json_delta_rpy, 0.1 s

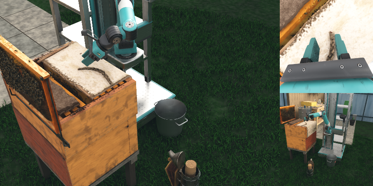R 435 -512 886, -46 -61 -64, -80 61 0, 40. Camera 1630 -1229 1790, -58 51 -63, 68 73 -3

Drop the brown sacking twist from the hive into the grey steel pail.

{"arm": {"position": {"x": -4.3, "y": -0.1, "z": -8.2}, "rotation": {"roll": 0.0, "pitch": 0.0, "yaw": -0.5}}}
